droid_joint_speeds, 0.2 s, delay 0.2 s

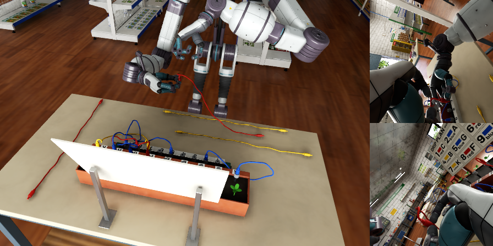R joints 24 13 3 98 94 -72 24, 635 -93 231, -27 96 -2, 96 27 -1, 0, tips 25 45 132, 29 70 135, 9 56 78. L joints 80 31 -71 128 37 -79 6, 585 -75 319, 59 18 -79, -31 95 -2, 13, tips 24 -35 133, 26 -82 135, 9 -54 93. Torso joints 552. Base. Camera 1589 101 861, -74 -13 -66, -21 98 4

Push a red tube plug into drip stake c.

[-0.01, 0.00, 0.00, 0.02, 0.00, 0.00, 0.01, 1.00, 0.000, 0.000, 0.000, 0.000, 0.000, 0.000, 0.000, 0.000, 0.000, -0.01, -0.09, -0.04, -0.13, -0.06, 0.05, -0.04, 0.89, 0.000, 0.000, 0.000, 0.000, 0.000, 0.000, 0.000, 0.000, 0.000, 0.001, 0.000, 0.000, 0.00]
